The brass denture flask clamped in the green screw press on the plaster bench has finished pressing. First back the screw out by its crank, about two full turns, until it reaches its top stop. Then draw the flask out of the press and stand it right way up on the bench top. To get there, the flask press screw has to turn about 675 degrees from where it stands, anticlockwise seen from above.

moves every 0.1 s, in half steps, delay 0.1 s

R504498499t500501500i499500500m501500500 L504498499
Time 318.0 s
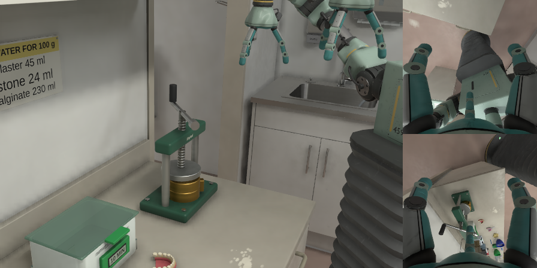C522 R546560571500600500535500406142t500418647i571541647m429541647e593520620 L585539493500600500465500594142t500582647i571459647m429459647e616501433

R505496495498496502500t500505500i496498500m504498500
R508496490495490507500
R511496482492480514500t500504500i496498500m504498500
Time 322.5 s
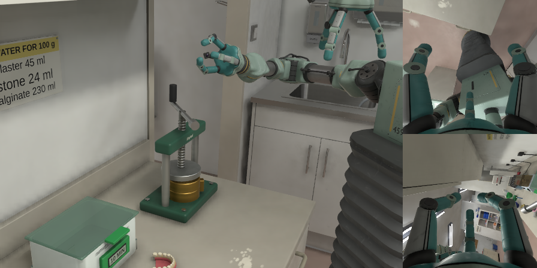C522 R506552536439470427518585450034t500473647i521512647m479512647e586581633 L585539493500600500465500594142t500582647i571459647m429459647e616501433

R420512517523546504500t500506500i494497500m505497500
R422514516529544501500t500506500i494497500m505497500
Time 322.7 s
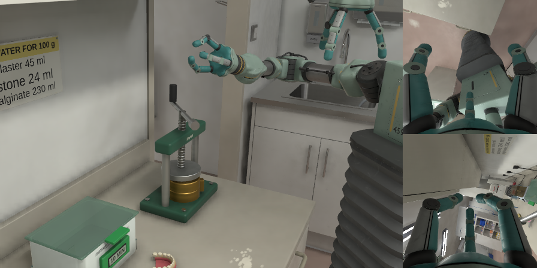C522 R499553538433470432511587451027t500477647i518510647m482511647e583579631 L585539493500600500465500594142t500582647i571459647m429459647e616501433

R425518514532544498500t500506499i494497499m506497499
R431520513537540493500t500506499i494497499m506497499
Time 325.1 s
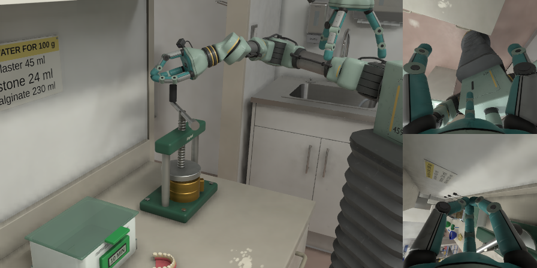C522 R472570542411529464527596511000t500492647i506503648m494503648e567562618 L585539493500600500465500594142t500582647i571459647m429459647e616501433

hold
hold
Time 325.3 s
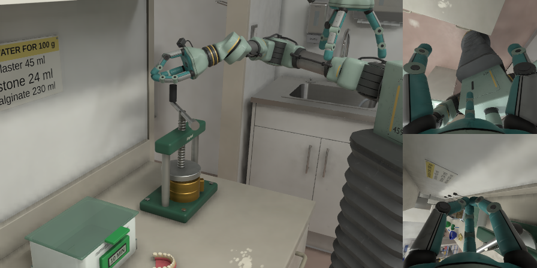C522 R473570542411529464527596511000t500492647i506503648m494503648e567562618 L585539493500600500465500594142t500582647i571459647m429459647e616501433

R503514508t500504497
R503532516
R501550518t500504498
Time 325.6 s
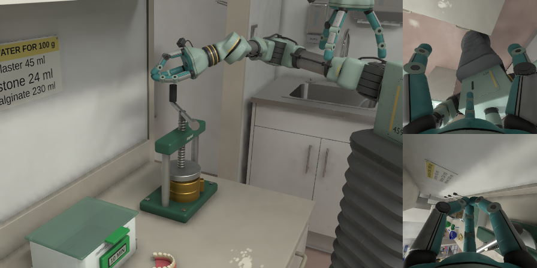C522 R473570542411529464527596511000t500492647i506503648m494503648e568562618 L585539493500600500465500594142t500582647i571459647m429459647e616501433

R503556514i495497496m505497496
R503554508
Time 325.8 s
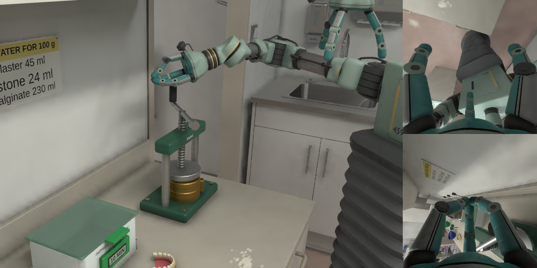C522 R472573543411529464527596511000t500491647i506502648m494503648e568564619 L585539493500600500465500594142t500582647i571459647m429459647e616501433

R500546502
R477530488
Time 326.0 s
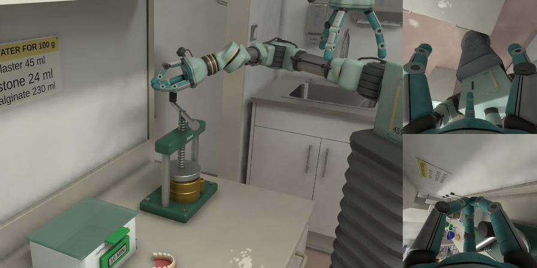C522 R472578544411529464527596511000t500492647i506503647m494503647e569566620 L585539493500600500465500594142t500582647i571459647m429459647e616501433

R450514473
R419502446
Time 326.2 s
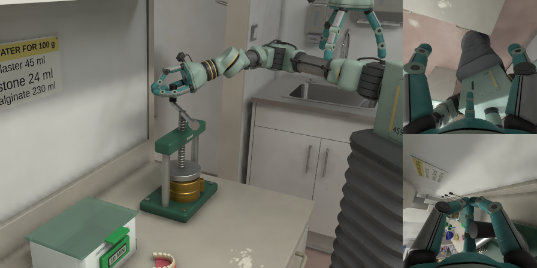C522 R472581544411529464527596511000t500492647i507503647m494503647e569567620 L585539493500600500465500594142t500582647i571459647m429459647e616501433

R402498422
R413496392
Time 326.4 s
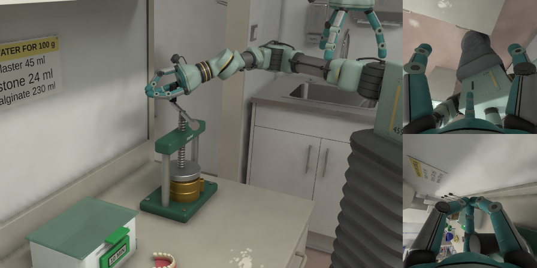C522 R466582542411529464527596511000t500492647i507503647m494503647e565567616 L585539493500600500465500594142t500582647i571459647m429459647e616501433

R439496365
R478496349
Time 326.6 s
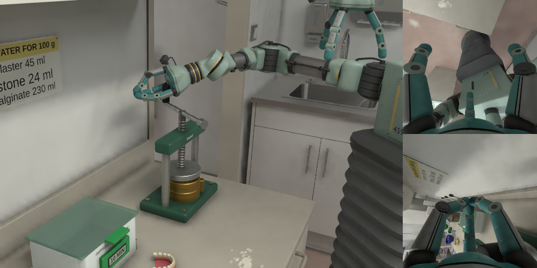C522 R459582535412529464527596511000t500492647i507503647m494503647e559566608 L585539493500600500465500594142t500582647i571459647m429459647e616501433

R520496342i494496497
R569494343
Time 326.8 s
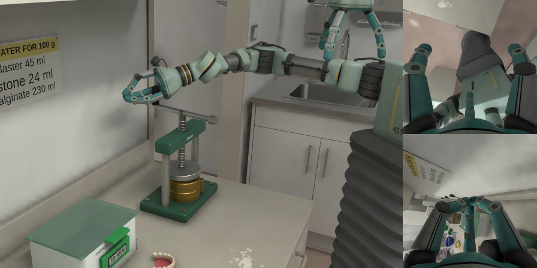C522 R454582526412530464527595512000t500492647i507503647m494503647e554566600 L584539493500600500465500594142t500582647i571459647m429459647e616501433

R606490357
R632488388 L513496496
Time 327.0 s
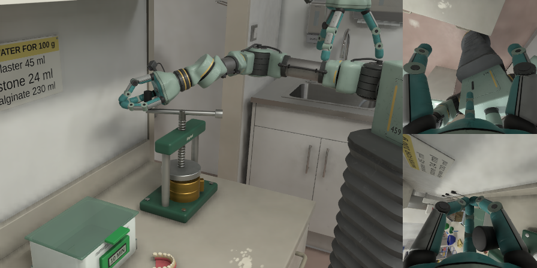C522 R456583514412530462528595512000t500492647i507503647m494503647e550567593 L583540493501600500465500594142t500582647i571459647m429459647e616501433

R648490418e489502472
R656492455e500494498
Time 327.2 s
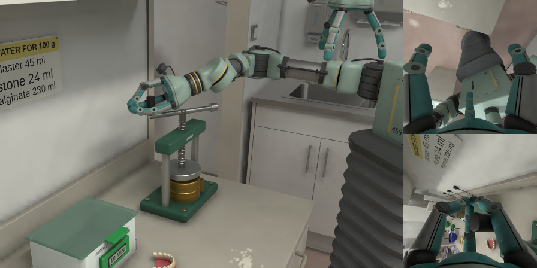C522 R465582504412530463527595512000t500492647i507503647m494503647e548567589 L585539492500600500465500594142t500582647i571459647m429459647e617501432

R660494487e506494513
R657494524500500500500 L502500502e496504501
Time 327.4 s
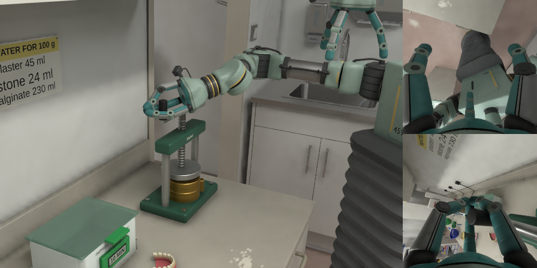C522 R476582499412529463527596512000t500492647i507502647m494503647e548567588 L585539492500600500465500594142t500582647i571459647m429459647e616500433

R652494553
R632490586
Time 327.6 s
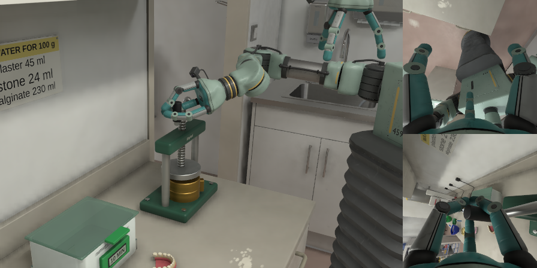C522 R487582499412529464527596511000t500492647i507502647m494503647e549567590 L584540493500600500465500594142t500582647i571459647m429459647e617501434

R606494615t500516491i480489486m519489487
R566496640t500526482i468483472m531483473 L504498499
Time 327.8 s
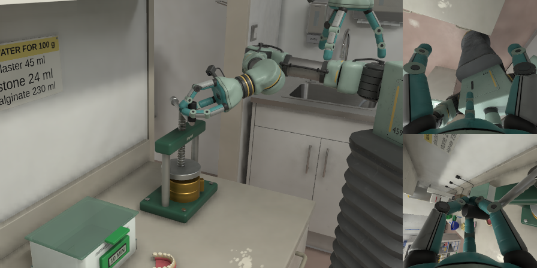C522 R498581504412529463527596512000t500490647i506502647m493502647e552566596 L585539493500600500465500594142t500582647i571459647m429459647e616500433

R527496658t500531477i464480463m539481463
R479494664
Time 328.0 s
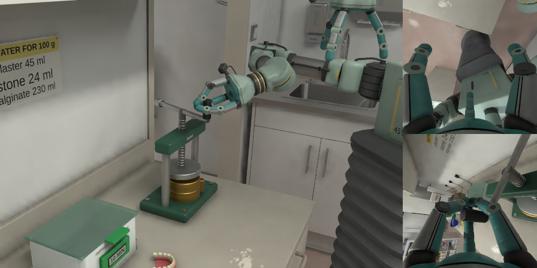C522 R505581512412529462527596512000t500492646i503502646m492500646e557566605 L585539492500600500465500594142t500582647i571459647m429459647e616501433

R441496655 L497500507
R409496635m538482464
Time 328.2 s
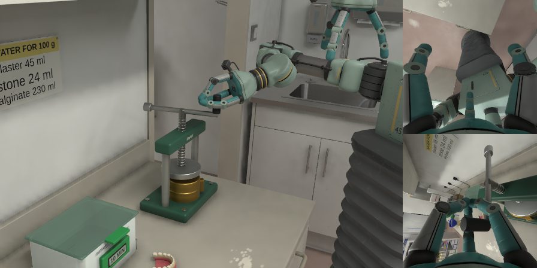C522 R505581524412529463527596511000t500493646i502503646m493500646e565567616 L585539492500600500465500594142t500582647i571459647m429459647e616501433

R386494608i466479465m539482464
R366492577 L503498493
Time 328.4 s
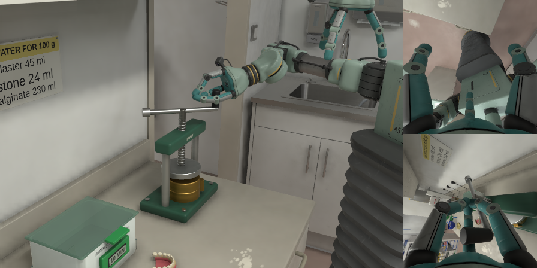C522 R500581536412530463528595511000t500493646i502503646m493500646e572568623 L585539493500600500465500594142t500582647i571459647m429459647e616501433

R352492547500500502500
R346492516i465479464
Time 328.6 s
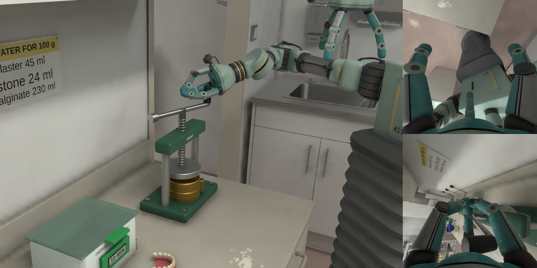C522 R490581542412530463528595511000t500493646i503503646m493500646e575568625 L585540493500600500465500594142t500582647i571459647m429459647e616501433

R347494485t500524483i471482472m533485471
R358496447t500518488i478486481m527489480
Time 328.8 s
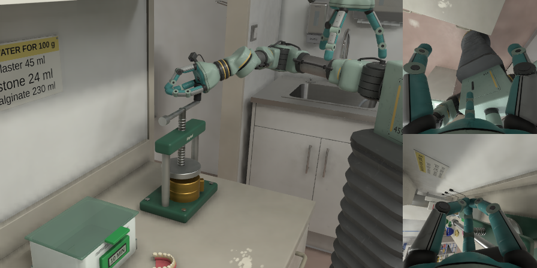C522 R479580545412530464528595511000t500493646i503503646m493500647e572568623 L585539493500600500465500594142t500582647i571459647m429459647e616501433

R374498409t500512493i486490488m519494488
R405498369t500505496i494494494m511498494
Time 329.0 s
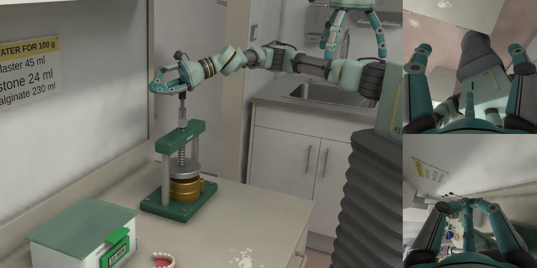C522 R467580544412530463528595511000t500493646i503503646m493500647e566568617 L585539494500600500465500594142t500582647i571459647m429459647e616501433

R439496344t500501499i499497498m506501498e415498369
R483494338m506501498e431500380
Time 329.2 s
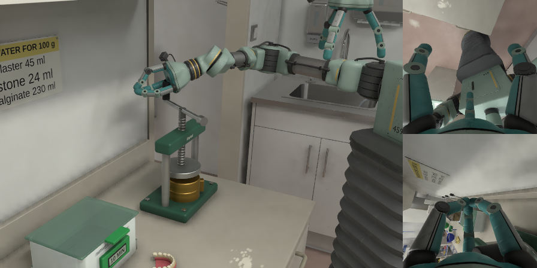C522 R458580536412530462528595511000t500492646i504503646m493501647e559567608 L584539494500600500465500594142t500582647i571459647m429459647e616501433

R522494345i497497498e446504396
R572492349t500503498e460504414
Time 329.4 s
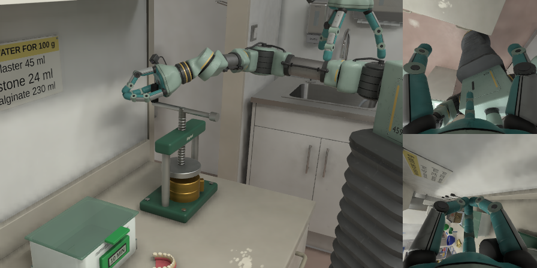C522 R454580525412530463528595512000t500491646i507502646m493502647e553567599 L584540492500600500465500594142t500582647i571459647m429459647e616501432

R606490367
R631488393
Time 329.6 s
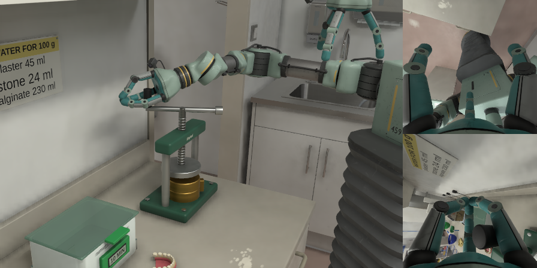C522 R456581513413530462528595512000t500491646i507502646m493502647e550567593 L584540493500600500465500594142t500582647i571459647m429459647e616500432

R645490416
R654492451
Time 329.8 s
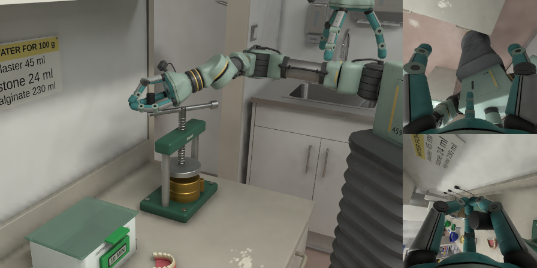C522 R465580504412530463527596512000t500491646i507502646m493502647e549567589 L585539493500600500465500594142t500582647i571459647m429459647e617501433

R660494485i495497498
R657494524
